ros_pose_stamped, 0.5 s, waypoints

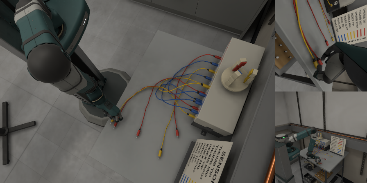R 350 -238 20, -5 -46 -89, 99 -11 0, 9, tips 17 30 106, 18 65 108, 7 44 74. Base. Camera 642 -305 945, -22 25 -94, 94 33 -13
pose: {position: {x: 0.3501, y: -0.2377, z: 0.0200}, orientation: {x: 0.726, y: 0.646, z: -0.175, w: 0.159}}
gripper: {position: 0.0094}
thumb: {thumb_x: 0.0174, thumb_y: 0.0299, thumb_z: 0.1058}
index: {index_x: 0.0178, index_y: 0.0645, index_z: 0.1075}
middle: {middle_x: 0.0067, middle_y: 0.0439, middle_z: 0.0736}
base: {forward: 0.0000, left: 0.0000, turn_left: 0.000}

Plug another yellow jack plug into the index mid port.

pose: {position: {x: 0.3474, y: -0.2378, z: -0.0044}, orientation: {x: 0.726, y: 0.646, z: -0.175, w: 0.158}}
gripper: {position: 0.0085}
thumb: {thumb_x: 0.0178, thumb_y: 0.0305, thumb_z: 0.1056}
index: {index_x: 0.0180, index_y: 0.0641, index_z: 0.1074}
middle: {middle_x: 0.0067, middle_y: 0.0440, middle_z: 0.0733}
base: {forward: 0.0000, left: 0.0000, turn_left: 0.001}
